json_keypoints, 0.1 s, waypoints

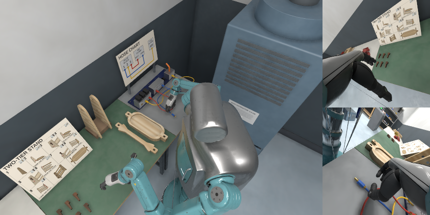R 87 -521 60, -2 4 -100, 75 66 1, 13, tips 17 27 106, 17 66 108, 7 44 74. L 469 62 286, 0 0 -100, -100 0 0, 96, tips 15 12 123, 21 -106 124, 4 -106 125. Base. Camera 294 417 1315, -9 -61 -79, -99 15 0
{"right": {"points": [89.5, -525.2, 180.2, 74.3, -531.6, 60.2, 98.9, -510.1, 60.4], "thumb": [17.0, 27.2, 106.5], "index": [17.3, 66.3, 107.7], "middle": [6.6, 43.6, 74.2]}, "left": {"points": [468.8, 62.0, 405.8, 410.8, 62.1, 285.8, 526.8, 62.1, 285.8], "thumb": [15.2, 12.0, 123.1], "index": [21.2, -105.6, 124.2], "middle": [4.1, -106.2, 125.3]}, "base": [0.0, 0.0, 0.000]}

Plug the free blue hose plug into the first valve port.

{"right": {"points": [86.0, -523.4, 164.9, 70.0, -529.2, 45.0, 95.0, -508.2, 45.1], "thumb": [16.9, 26.5, 106.8], "index": [17.7, 66.4, 107.1], "middle": [6.6, 43.7, 73.6]}, "base": [-0.6, -0.5, 0.000]}
